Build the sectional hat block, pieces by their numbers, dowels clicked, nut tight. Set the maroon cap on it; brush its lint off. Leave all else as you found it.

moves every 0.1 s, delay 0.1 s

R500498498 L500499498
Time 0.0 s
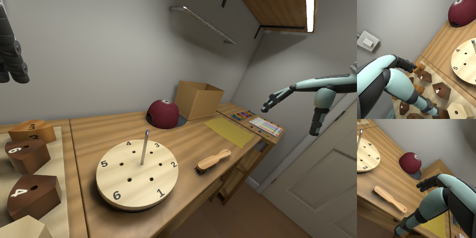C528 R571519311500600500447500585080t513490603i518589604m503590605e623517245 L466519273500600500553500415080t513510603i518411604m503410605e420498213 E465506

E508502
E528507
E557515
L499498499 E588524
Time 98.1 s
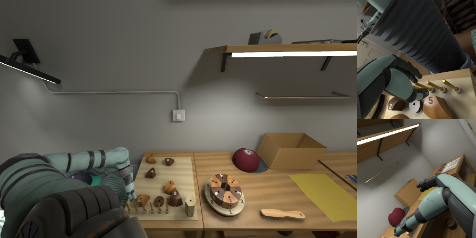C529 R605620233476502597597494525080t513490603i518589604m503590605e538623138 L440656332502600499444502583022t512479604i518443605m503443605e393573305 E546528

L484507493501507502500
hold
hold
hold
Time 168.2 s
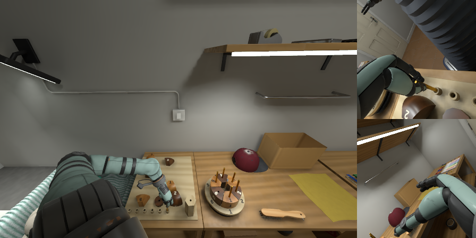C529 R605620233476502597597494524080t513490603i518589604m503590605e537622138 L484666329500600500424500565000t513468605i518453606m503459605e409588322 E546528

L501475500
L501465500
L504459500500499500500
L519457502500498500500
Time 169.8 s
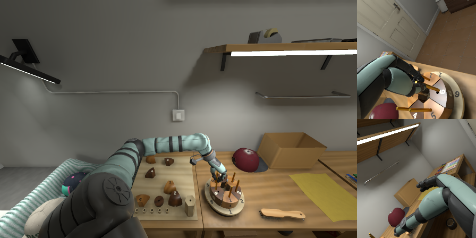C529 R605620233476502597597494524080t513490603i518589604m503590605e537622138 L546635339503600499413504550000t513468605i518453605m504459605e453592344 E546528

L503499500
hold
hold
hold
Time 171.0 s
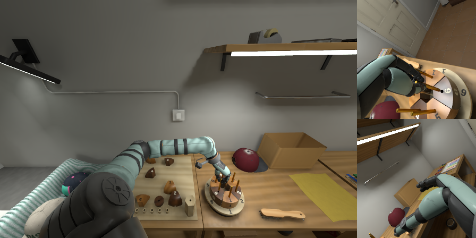C529 R605620233476502597597494524080t513490603i518589604m503590605e537622138 L549639340502600503413500548000t513468605i518453605m504459605e457594344 E546528

hold
Lt501495498
hold
hold
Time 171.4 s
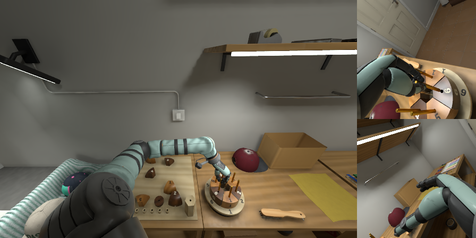C529 R605620233476502597597494525080t513490603i518589604m503590605e537622138 L549639340502600503413500549000t513467604i518453605m504459605e457594344 E546528

L499498500
hold
hold
hold
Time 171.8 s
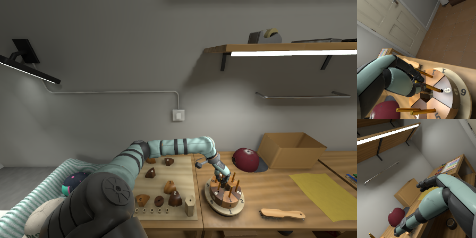C529 R605620233476502597597494525080t513490603i518589604m503590605e537622138 L549639340502600503413500548000t514467604i518453605m504459605e457594344 E546528

L501501498
L502504498
L502505499
L501504499
L500502499
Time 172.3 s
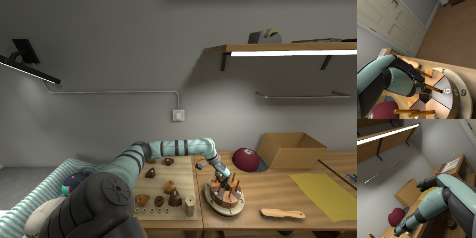C529 R605620233476502597597494524080t513490603i518589604m503590605e537622138 L550641340502600503413500549000t514467604i518453605m504459605e458595343 E546528

hold
hold
L499498499
L499499499
L499502500
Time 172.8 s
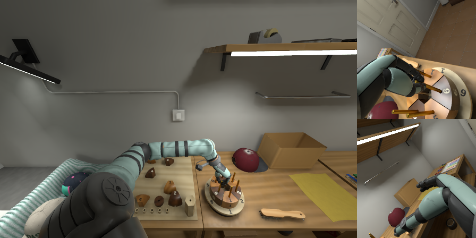C529 R605620233476502597597494525080t513490603i518589604m503590605e537622138 L550642340502600503413500549000t514467604i518453605m504459605e458596343 E546528

L499505500
L499506500
L500505499
L500502499
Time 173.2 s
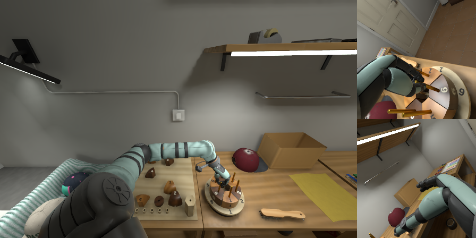C529 R605620233476502597597494524080t513490603i518589604m503590605e537622138 L550644340502600503413500549000t514467604i518453605m504459605e458597342 E546528

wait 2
Lt500498499i500502499
Lt500501500i500501500
Li500499500m500499500
Lt500501500i500498500m500498500
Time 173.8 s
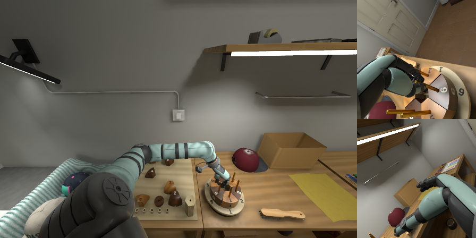C529 R605620233476502597597494524080t513490603i518589604m503590605e537622138 L550645340502600503413500549000t514468604i518453605m504459605e458597342 E546528

Lt500502500i500497500m500497500
Lt500503500i500497500m500496500
Lt500507500i500492500m500486500
Lt499506500i499493500m500485500
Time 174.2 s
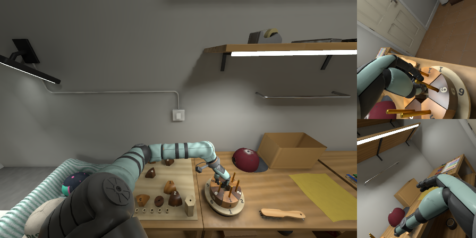C529 R605620233476502597597494524080t513490603i518589604m503590605e537622138 L550645340502600503413500549004t514470604i518450605m504457605e458597342 E546528

Li499496500m500490500
Li499500500m500497500
Lm500501500
hold
hold
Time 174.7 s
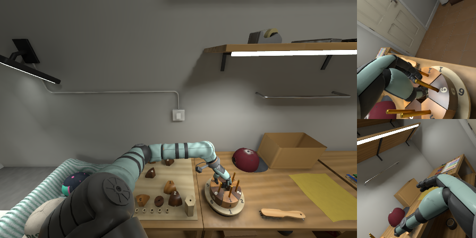C529 R605620233476502597597494525080t513490603i518589604m503590605e537622138 L550645340502600503413500549018t513476604i517445605m504445605e458597342 E546528

L499487500
L499476500
L500473499
L500476499
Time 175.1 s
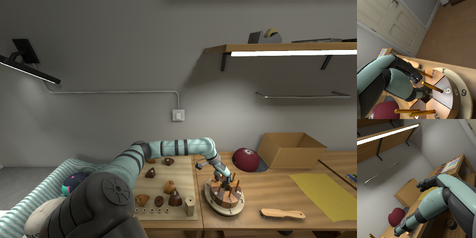C529 R605620233476502597597494525080t513490603i518589604m503590605e537622138 L550639340502600504412500548018t513476604i517445605m504445605e458595344 E546528

L500485499
hold
hold
hold
Lt504499500i501497501
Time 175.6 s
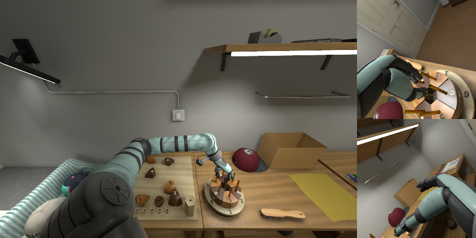C529 R605620233476502597597494524080t513490603i518589604m503590605e537622138 L550634340502600503413500548018t513476604i517445605m504445605e458591345 E546528

Lt523488498i501482501m499488504
Lt539472487i503454492m499468504
Lt539458474i504444481m500443493
Lt520451463i503456479m500442482
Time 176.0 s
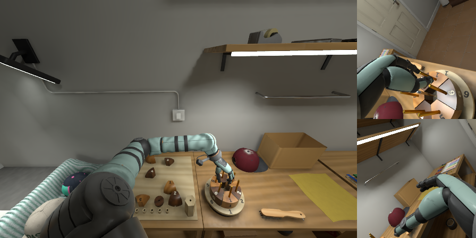C529 R605620233476502597597494524080t513490603i518589604m503590605e537622138 L550634340502600503413500548027t541461600i519416605m503426610e458591345 E546528

Lt498458466i502477483
Lt493475479i501491492m500482487
Lt495491491i499500500m500496496
Lt498506505i495516513m500518510
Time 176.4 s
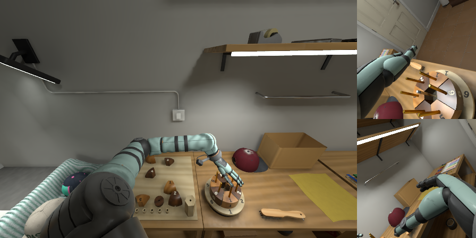C529 R605620233476502597597494525080t513490603i518589604m503590605e537622138 L550634340502600503413500548023t552415563i522382585m503376591e458591345 E546528

Lt494519511i492544523m500560512
Lt484530511i493567518m501582484
Lt473537502i497558508m502566464
Lt475530495i500536500m502533459
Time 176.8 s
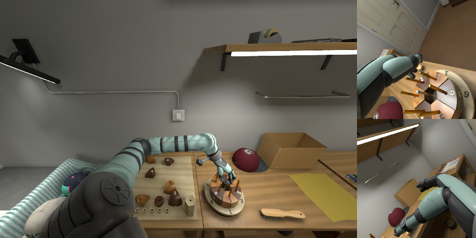C529 R605620233476502597597494524080t513490603i518589604m503590605e537622138 L550634340502600503413500548000t541435574i513432608m504447595e458591345 E546528

Lt483520495
Lt490511498i500504499
Lt496504498i500505498
L499499500498499498500
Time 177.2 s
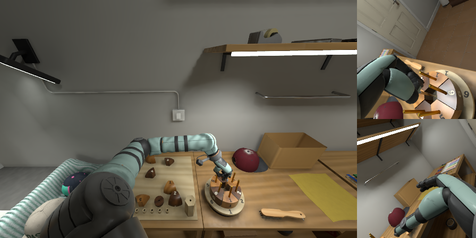C529 R605620233476502597597494524080t513490603i518589604m503590605e537622138 L550634340502600503413500548000t520461570i514456606m505464563e458591345 E546528

L499500501494498495500t499502498
L499502501490498491500i500503499
L499503501486497487500
L499503502486497487500
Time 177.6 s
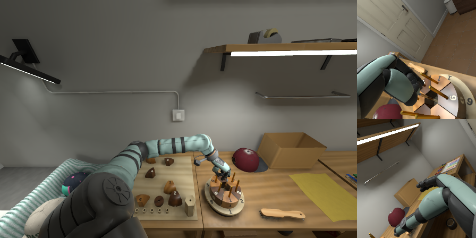C529 R605620233476502597597494525080t513490603i518589604m503590605e537622138 L550635340512599492412515545000t518463568i515460604m505464563e455594343 E546528

L499502502489497489500
L499501500493498493500i500499500
hold
Li500500501
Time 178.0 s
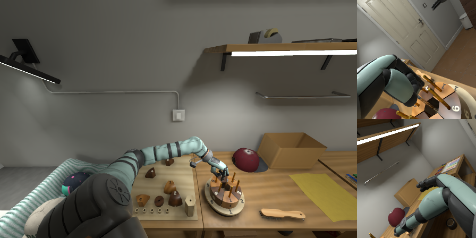C529 R605620233476502597597494525080t513490603i518589604m503590605e537622138 L550636340526594478414533539000t518463568i515462604m505464563e451602339 E546528

hold
L500499500i500501500
hold
Li500499500
L500501499i500499501
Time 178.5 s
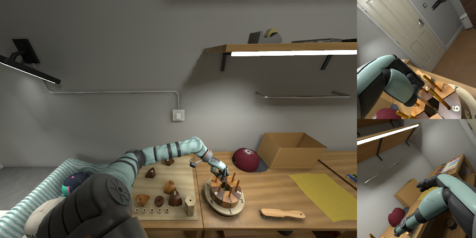C529 R605620233476502597597494525080t513490603i518589604m503590605e537622138 L550636340526594478414533539000t518463568i515462604m505464563e451602339 E546528

L500506498499500500500
L500509498i500499501
L500510499
L499509501
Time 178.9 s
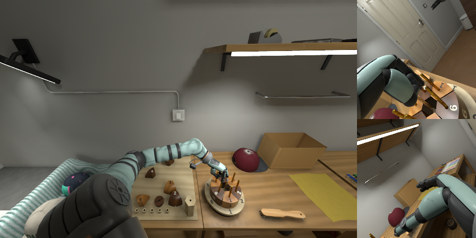C529 R605620233476502597597494524080t513490603i518589604m503590605e537622138 L551639340526594477414533538000t518463568i515460605m505464563e452603338 E546528

L498509503
L498512503
L499516501i499499500
L499518500
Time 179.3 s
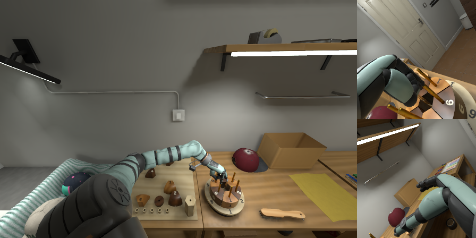C529 R605620233476502597597494524080t513490603i518589604m503590605e537622138 L550643341526594477414533538000t518463568i515460604m505464563e453606337 E546528

L500518500
L500517500
L499514499i500499500
L499510499
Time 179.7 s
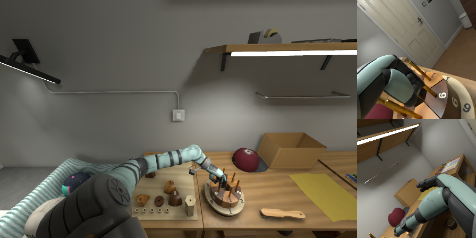C529 R605620233476502597597494524080t513490603i518589604m503590605e537622138 L550651341526594477414533538000t518463568i515461604m505464563e454609335 E546528

hold
L499504500
hold
hold
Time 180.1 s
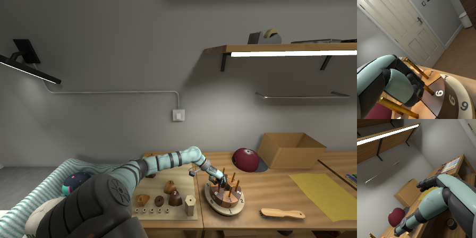C529 R605620233476502597597494524080t513490603i518589604m503590605e537622139 L550652341526594477414533538000t518463568i515462604m505464563e454610334 E546528

L500507501
L501510501
L501510501500500500500
L500510501
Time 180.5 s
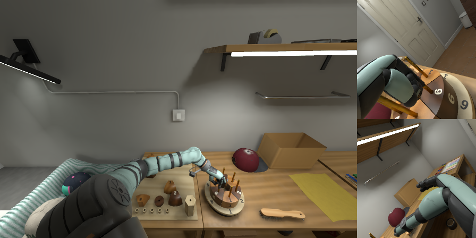C529 R605620233476502597597494524080t513490603i518589604m503590605e537622139 L551654341527594477414534538000t518463568i515462604m505464563e455610334 E546528

L499512501i499497501
L499514501
Li499496501
L500510501i499495501
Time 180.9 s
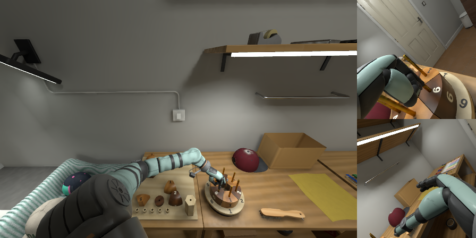C529 R605620233476502597597494524080t513490603i518589604m503590605e538622139 L551655342527594477414534538000t518463568i515462604m505464563e456611334 E546528

hold
Li498494501
L500508500
L502493498
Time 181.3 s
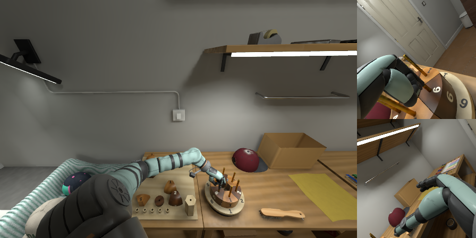C529 R605620233476502597597494524080t513490603i518589604m503590605e538622139 L551655342527594477414534538000t518463568i515461604m505464563e456611334 E546528

L505475497500500500500i498494501
L513459493i499496501
L519454489i500499500
L520465487i500501500
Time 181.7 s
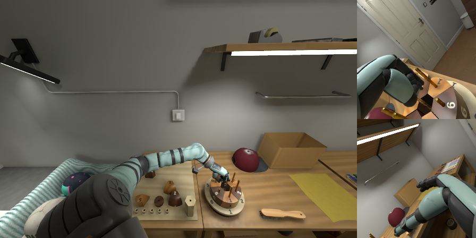C529 R605620232476502597597494525080t513490603i518589604m503590605e537622137 L555643338527594478414534538000t518463568i514459605m505464563e455607335 E546528

L518480488500500501500
L511491492
hold
hold
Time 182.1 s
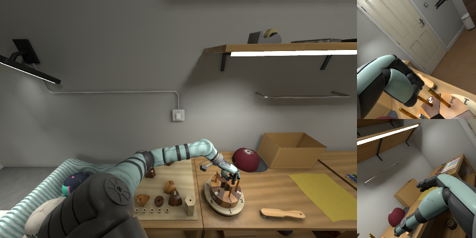C529 R605620233476502597597494524080t513490603i518589604m503590605e537622138 L561635335526594478414533538000t518463568i514460605m505464563e460603339 E546528

hold
L499503500
L499508500
L500510500
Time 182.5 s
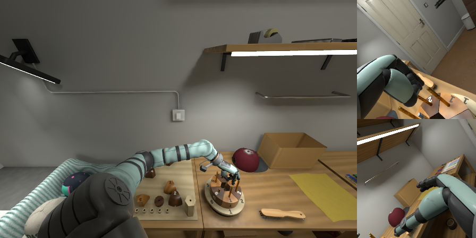C529 R605620233476502597597494524080t513490603i518589604m503590605e537622138 L561637335526594478414533538000t518463568i514460605m505464563e461604339 E546528

L500510499
L500509498
L501510498
L500515499
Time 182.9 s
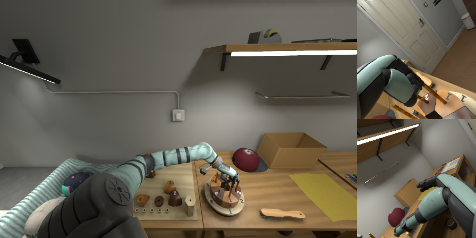C529 R605620233476502597597494525080t513490603i518589604m503590605e537622138 L562641335526594478414533538000t518463568i514460605m505464563e461606337 E546528

L500519500
L500520500
L500519500
L499516500
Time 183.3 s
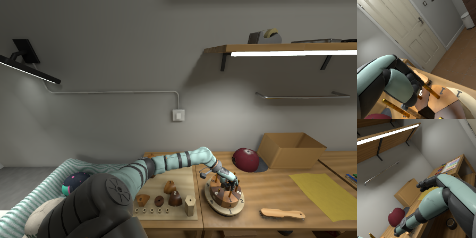C529 R605620233476502597597494524080t513490603i518589604m503590605e537622138 L562649335526594477414533538000t518463568i514459605m505464563e462609335 E546528

L499514500
L499513500
L500512500i500501500
L500514501501501500500
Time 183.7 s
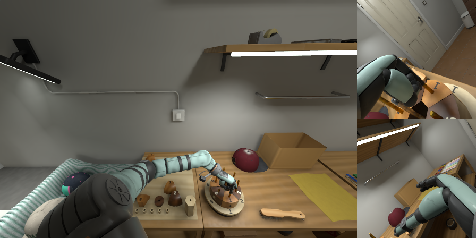C529 R605620233476502597597494524080t513490603i518589604m503590605e537622138 L562653335527594477414534538000t518463568i514459605m505464563e464612333 E546528

L500516501
L499516501
hold
hold
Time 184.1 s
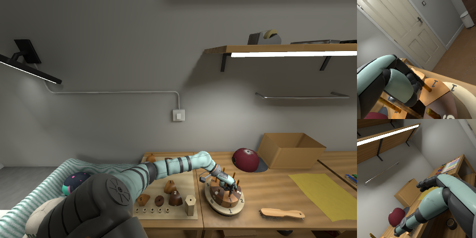C529 R605620233476502597597494524080t513490603i518589604m503590605e538623139 L563655336528594478414534539000t518463568i515461604m505464563e465613333 E546528

L497496504500499500500i500499500
L494481509500498500500
L490469518500495500500
L483465527500492500500
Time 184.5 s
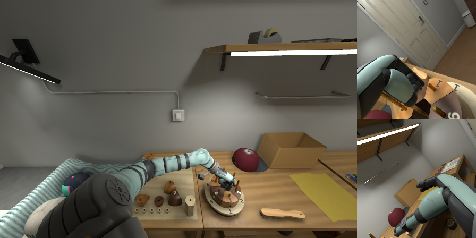C529 R605620232476502597597494525080t513490603i518589604m503590605e537622138 L560650338528594479413534536000t518463568i515462604m505464563e462611333 E546528

L479467531500491500500i500499501
L479472531500491500500
L483482526500492501500
L488491519499495501500i499498501
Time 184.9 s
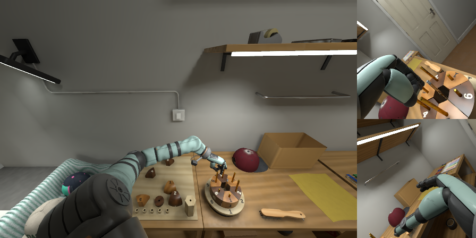C529 R605620233476502597597494525080t513490603i518589604m503590605e537622138 L552637352530594483409534524000t518463568i515461604m505464563e453603338 E546528

L494496510499497500500
Li500499500
L500499500
hold
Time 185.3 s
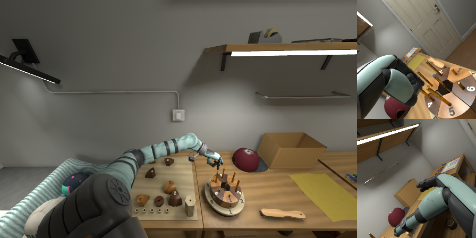C529 R605620232476502597597494524080t513490603i518589604m503590605e537622138 L550636355530594483408534520000t518463568i515461604m505464563e450601339 E546528

L500499499
L500503499501500500500i500499501
L501508499
L501510499
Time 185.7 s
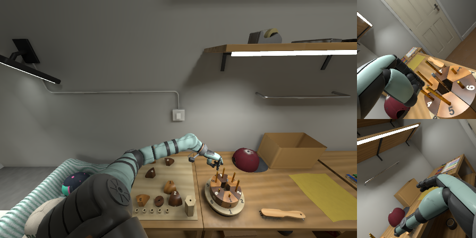C529 R605620233476502597597494524080t513490603i518589604m503590605e537622138 L550637356530594484408533521000t518463568i515461604m505464563e450602339 E546528

L500510498i499499500
L500509496
L501510495i500501500
L501513497i500501500
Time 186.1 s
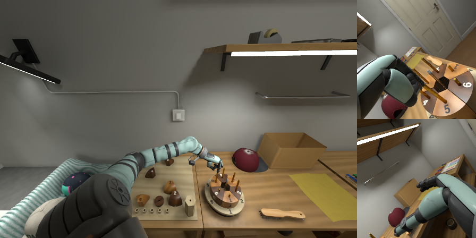C529 R605620233476502597597494525080t513490603i518589604m503590605e537622138 L550642355531594484408534521000t518463568i515460604m505464563e451604337 E546528

L500517499i500501500
L500519500i500499500
L500519500
L500516500
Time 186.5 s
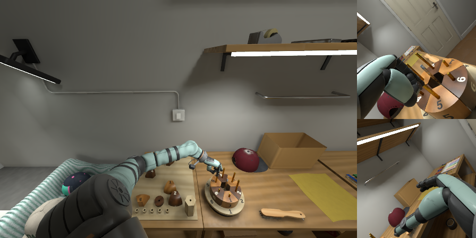C529 R605620233476502597597494524080t513490603i518589604m503590605e537622138 L551649354531594484408534521000t518463568i515461604m505464563e453607336 E546528

L499513500
L499513500i500499500
L500513500
L500515500
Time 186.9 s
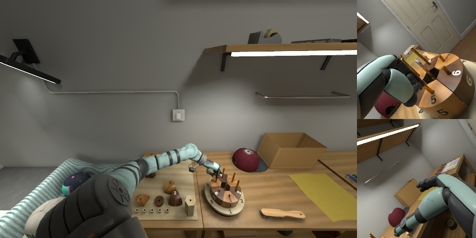C529 R605620233476502597597494524080t513490603i518589604m503590605e537622138 L551654355531594484408534521000t518463568i515462604m505464563e454610334 E546528

L500516501
L499516501i499498501
hold
Li499497501
Li499495501
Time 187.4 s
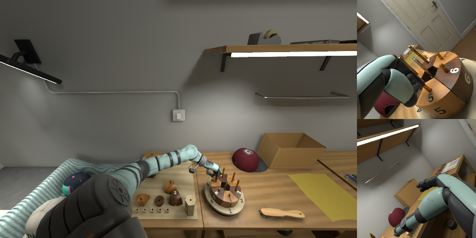C529 R605620233476502597597494524080t513490603i518589604m503590605e538623139 L551655356531594484408534521000t518463568i515462604m505464563e456611334 E546528

L500509501
L501493501
L503474501501499500500i499495502
L512457506501494499500i499496501
L518453511500489500500i500499500
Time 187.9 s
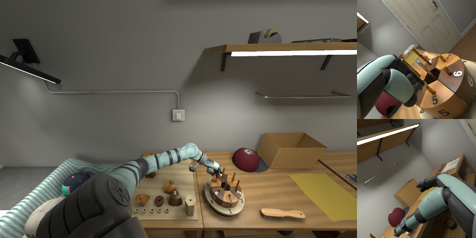C529 R605620232476502597597494524080t513490603i518589604m503590605e537622138 L551650355531594485408534520000t518463568i514460604m505464563e453609334 E546528

L521464512499488500500
L520480510499489500500i500502499e512486509
L512491506500493500500i500503499e507492505
hold
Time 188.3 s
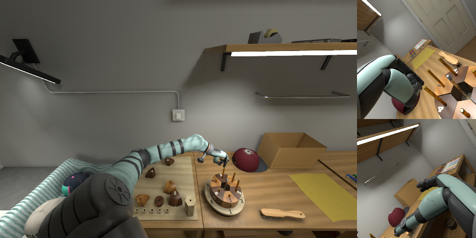C529 R605620233476502597597494524080t513490603i518589604m503590605e537622138 L560636360533594489406533504000t518463568i514459604m505464563e457601340 E546528

Li500502500
hold
Li500499500
Li500498501
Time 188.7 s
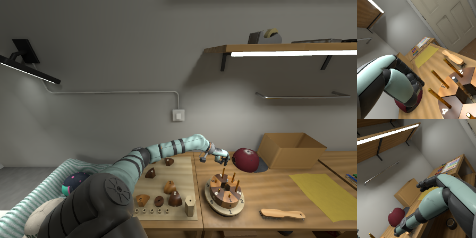C529 R605620233476502597597494525080t513490603i518589604m503590605e537622138 L561635361533594490406533502000t518463568i515461604m505464563e457601340 E546528

L500501500i500498501
L500506500i500499500
L500509500499500501500
L499510500
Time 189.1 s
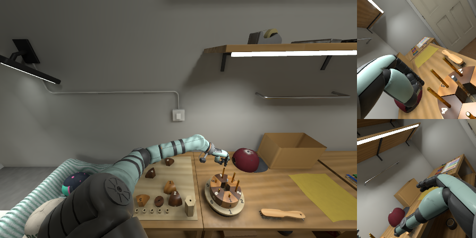C529 R605620233476502597597494525080t513490603i518589604m503590605e537622138 L561637361533594490406533502000t518463568i515460605m505464563e458601340 E546528

L499510499
L500510499i500499501
L500514499i499496502
L500518499i499497501
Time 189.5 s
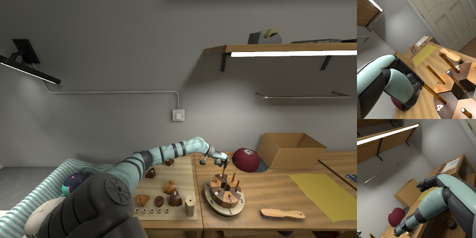C529 R605620233476502597597494524080t513490603i518589604m503590605e537622138 L561641361532594489406533502000t518463568i515460604m505464563e459603339 E546528

L500520500i500502499
L500520500
L499518500
L499515500i500501500
